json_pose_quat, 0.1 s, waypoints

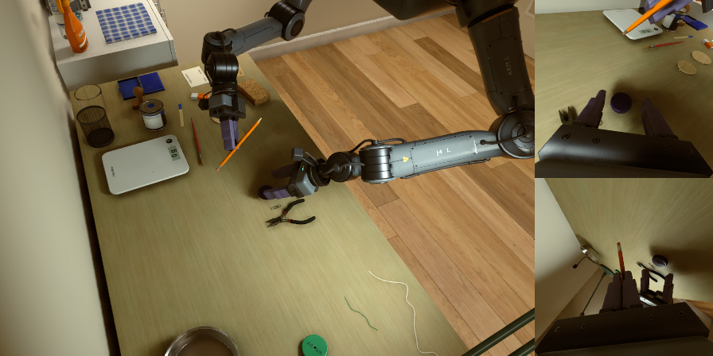R 558 143 883, 22 78 -59, -68 -31 -66, 7. L 481 236 793, 63 -53 -57, -64 -77 0, 62. Base. Camera 775 867 1611, -26 -60 -75, -91 40 0
{"right": {"position": [0.558, 0.143, 0.883], "rotation": [0.449, -0.805, 0.381, 0.077], "gripper": 0.007}, "left": {"position": [0.481, 0.236, 0.793], "rotation": [0.157, 0.833, -0.304, 0.434], "gripper": 0.062}, "base": [0.000, 0.000, 0.000]}

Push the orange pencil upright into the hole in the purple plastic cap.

{"right": {"rotation": [0.446, -0.807, 0.379, 0.077], "gripper": 0.000}, "left": {"position": [0.482, 0.236, 0.792], "rotation": [0.153, 0.836, -0.299, 0.434], "gripper": 0.059}, "base": [0.000, 0.001, 0.000]}
